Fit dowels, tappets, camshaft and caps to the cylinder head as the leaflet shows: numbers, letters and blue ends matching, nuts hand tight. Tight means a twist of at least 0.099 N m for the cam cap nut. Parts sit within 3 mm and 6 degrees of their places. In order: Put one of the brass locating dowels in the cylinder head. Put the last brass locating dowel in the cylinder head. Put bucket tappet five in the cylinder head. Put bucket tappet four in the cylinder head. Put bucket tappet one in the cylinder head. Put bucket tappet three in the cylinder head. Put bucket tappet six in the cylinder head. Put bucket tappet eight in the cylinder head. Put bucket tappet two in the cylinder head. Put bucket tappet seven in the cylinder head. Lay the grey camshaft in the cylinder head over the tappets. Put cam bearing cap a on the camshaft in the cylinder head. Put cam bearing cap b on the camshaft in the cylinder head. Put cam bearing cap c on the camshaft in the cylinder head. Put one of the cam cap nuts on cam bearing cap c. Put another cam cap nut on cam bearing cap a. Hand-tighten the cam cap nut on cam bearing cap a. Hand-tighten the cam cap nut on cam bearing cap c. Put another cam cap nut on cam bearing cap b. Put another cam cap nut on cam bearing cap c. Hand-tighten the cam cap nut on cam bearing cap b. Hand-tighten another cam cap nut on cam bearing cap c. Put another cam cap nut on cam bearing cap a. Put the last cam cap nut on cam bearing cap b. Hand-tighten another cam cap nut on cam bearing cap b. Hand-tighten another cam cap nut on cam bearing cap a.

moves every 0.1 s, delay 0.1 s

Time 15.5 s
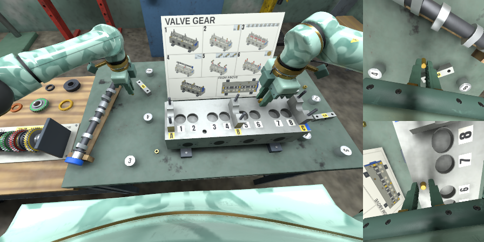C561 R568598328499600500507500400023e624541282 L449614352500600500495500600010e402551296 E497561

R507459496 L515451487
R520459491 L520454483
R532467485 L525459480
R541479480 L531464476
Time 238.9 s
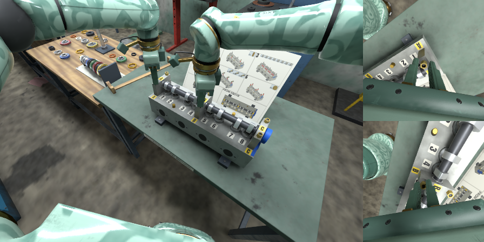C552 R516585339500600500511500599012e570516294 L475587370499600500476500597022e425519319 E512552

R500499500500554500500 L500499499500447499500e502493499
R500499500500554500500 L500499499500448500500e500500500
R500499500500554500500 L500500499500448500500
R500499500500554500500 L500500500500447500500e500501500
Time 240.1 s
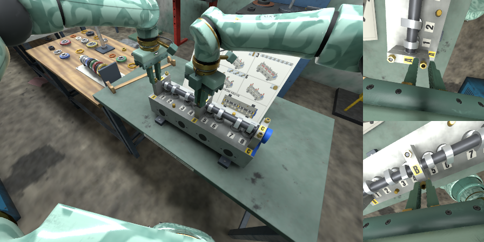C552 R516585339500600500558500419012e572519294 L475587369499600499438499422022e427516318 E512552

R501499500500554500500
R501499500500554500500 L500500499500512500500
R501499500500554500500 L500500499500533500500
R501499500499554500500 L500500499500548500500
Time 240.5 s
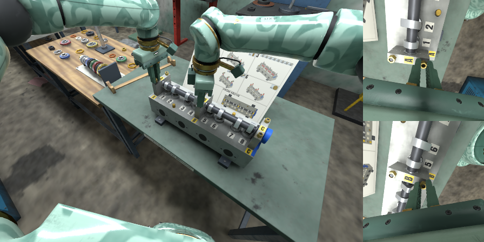C552 R516585339500600501482500402012e572521294 L475587369499600499429499429012e427516318 E512552

R501499500500554500500 L500500499500553500500
R501499500500542500500 L500500499500541500500
R501499500500520500500 L500500499500520500500
R501499500500505500500
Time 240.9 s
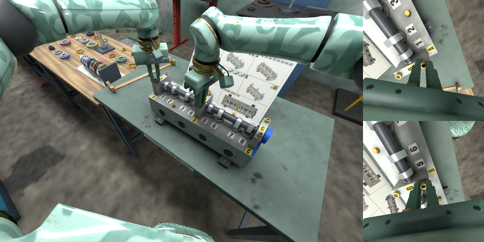C552 R516585339500600500425500434012e573523294 L475587369499600500401499486012e424521319 E512552

hold
hold
L500500499500522500500
R501499500500500500510 L500500499500544500500
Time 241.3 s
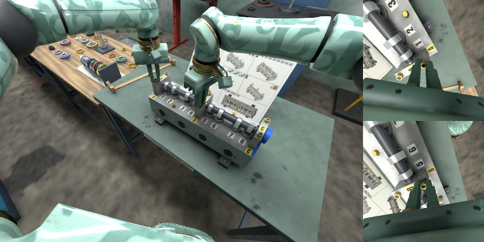C552 R516585339500600500424500435012e573523295 L475587370499600500400499492012e424521319 E512552

L500500499500552500500e498509501
R500499499500496500500 L500500499500552500500
R499500498500477500500 L500500499500553500500
R499500499500457500500 L500500499500553500500
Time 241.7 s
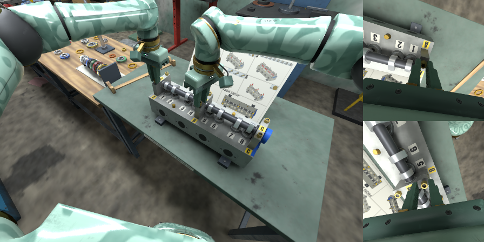C552 R516585340499600500428500431022e573523295 L475587370499600500423500563012e423525319 E512552

R500499499501447500500 L500500499500553500500
R500499499501446500500 L500500499500553500500
R500499499500446500500 L500500499500553500500
R500499500500446500500 L500500499500552500500
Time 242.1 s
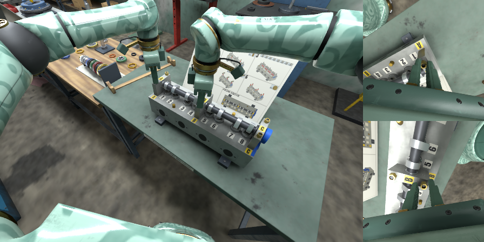C552 R516585339499600500496500400022e572521294 L475587370500600500490500600012e422531320 E512552

R500499499500446500500 L500500499500552500500
R500499499501446500500 L500500499500553500500
R500499499501446500500 L499500499500553500500e500507500
R500499499501446500500 L499500499500553500500
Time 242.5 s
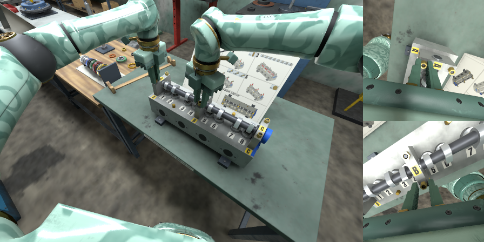C552 R516585339499600500569501428022e572519294 L475587370500600499564500577012e423536320 E512552

R500500499500446500500 L499500499500553500500
R500500499500446500500 L499500499500553500500
R500499500500446500500 L499500499500553500500
R499499500501446500500 L499500499500553500500
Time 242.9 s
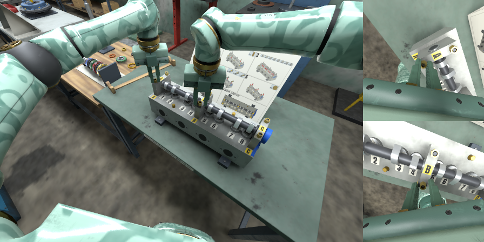C552 R516585339499600500600501500022e571518294 L475587370500600499600500509012e423539320 E512552

R499499499501446500500 L499500499500553500500
R500499499500446500500 L499500499500553500500
R500499499500446500500 L499500499500553500500
R499499499501446500500 L499500499500549500500
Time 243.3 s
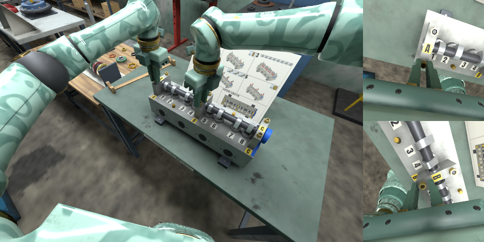C552 R516585339499600500569501572022e571517294 L475587370500600499576500436012e424544320 E512552

R499499499501446500500 L499500499500531500500
R500499499500446500500 L499500499500511500510
R500500499500446500500
R500500500500446500500 L499499499500496500500
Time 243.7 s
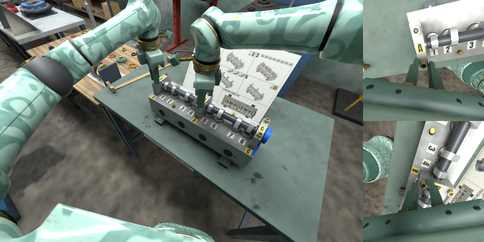C552 R516585339499600500496500600022e570516293 L475587370499600499547500412022e426547319 E512552

R500499500500446500500 L500499499500477500500
R500499499500446500500 L501499499500457500500
R500499499501446500500 L500499499500448500500
R500499499501449500500 L500499500501446500500
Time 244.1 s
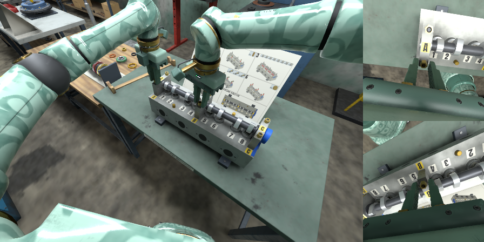C552 R516585339499600500425500566022e570515293 L475587369499600499579500439022e425545320 E512552

R500500500500468500500 L500499500501446500500
R500500500500488500478 L500498499500446500500
R500500499 L500499499500446500500
R500500499500504500500 L500499500500446500500
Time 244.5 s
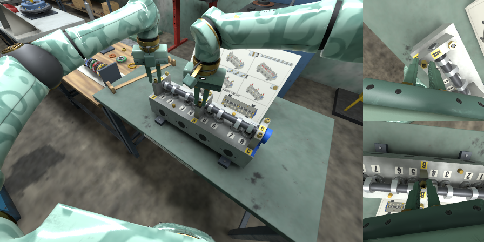C552 R516585339499600500405499533012e570515293 L475587369499600500599501515022e423541320 E512552

R500500499500523500500 L501499499500446500500
R500500499500543500500 L501499499500446500500
R500500499500552500500 L500499499500446500500
R500500499499554500500 L499499500500446500500
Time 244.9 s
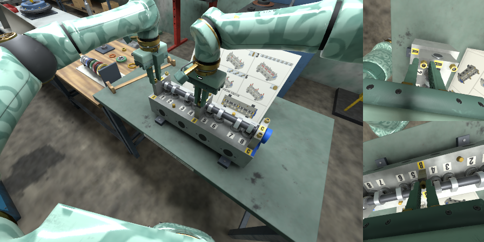C552 R516585339499600501427499569012e570515293 L475587370499600500557501582022e423536320 E512552

R500500499499554500500 L500499500500446500500
R500499499500554500500 L501499499500446500500e500485499
R500499500500554500500 L501499499500446500500
R499499500500554500500 L500499499500446500500
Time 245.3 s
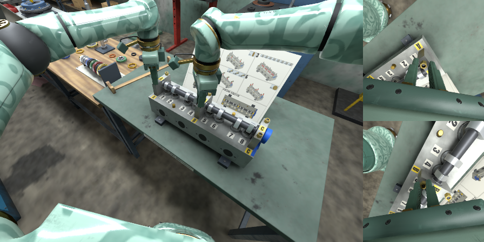C552 R516585339500600500499500600012e570516293 L475587370499600500481500598022e423531320 E512552

R499499500500554500500 L500499500500446500500
R500499500500554500500 L500499500500446499500
R500499500500554500500 L499500499500446499500
R500499501500555500500 L499499499500446500500
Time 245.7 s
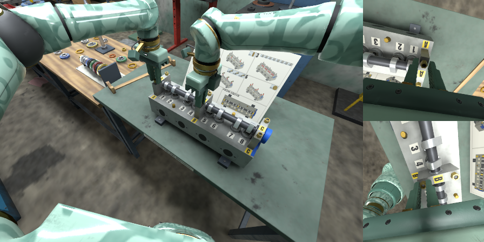C552 R516585339499600500571501570012e571517294 L475587370500600500416500554022e423526320 E512552

R500499501500555500500 L500499500500446500500
R500499501500554500500 L500499500500446500500e505485499
R500499501500554500500 L500500500500446500500
R500499501500554500500e502506501 L501499500500447500500
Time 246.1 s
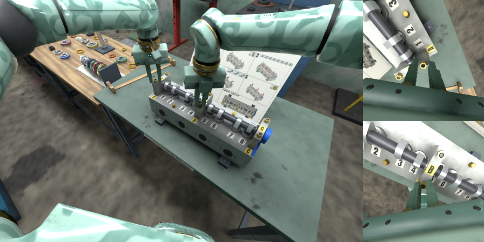C552 R516586339499600500600501497012e571518294 L475587370499600500403499476022e424521319 E512552

R501499501500554500500 L501500499500447500500
R501499501500554500500 L500499500500450500500
R501499501500554499500 L500499500500468500500e501499500
R501499501500554499500 L500500499500488500478
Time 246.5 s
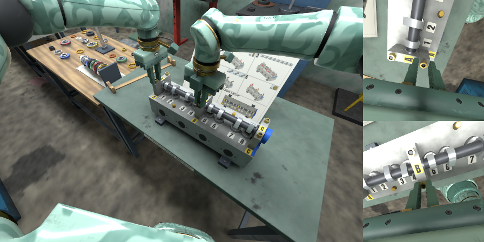C552 R516585339499600500567501426012e572520294 L475587370499600499444499417022e427516319 E512552

R501499501500555500500
R501499500500555500500 L500500499500504500500
R501499500500554500500 L500500499500523500500
R501499500500554500500 L500500499500543500500
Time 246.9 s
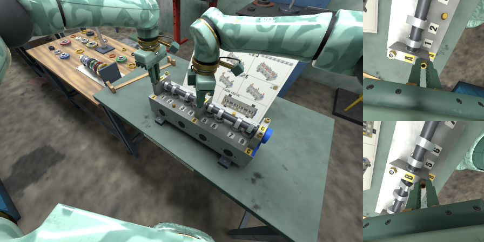C552 R515585339499600500492500400012e572521294 L475587369499600499443499418012e426517318 E512552

R501499500500554500500 L500500499500553500500
R501499500500551500500 L500500499500551500500
R501499499500532500500 L500500500500532500500
hold
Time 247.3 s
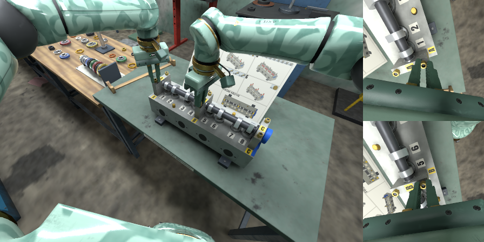C552 R516585339499600500427500432012e573523294 L475587369499600500403499475012e424522319 E512552

hold
L500500499500500500500
hold
L500500499500503500500
L500500499500522500500
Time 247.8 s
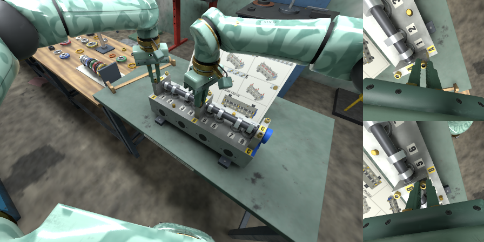C552 R516585339499600501424500435012e573523294 L475587369499600499402499479012e424522319 E512552

R501499499500500500510 L500500499500542500500
L500500499500552500500
R500499499500496500500 L500500499500554500500
R500499499500477500500 L500500499500554500500
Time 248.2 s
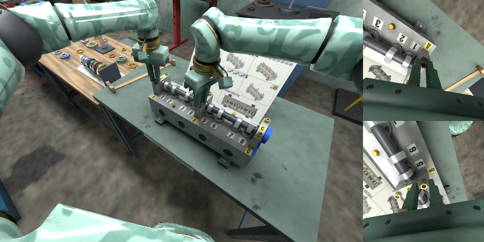C552 R516585339499600501424500435022e573523294 L475587369499600500408500539012e423526319 E512552

R500499499500457500500 L500500499500554500500
R500499499500448500500 L500500499500554500500
R500499499500446499500 L500500499500554500500e501508501
R500499499501446499500 L500500499500554500500
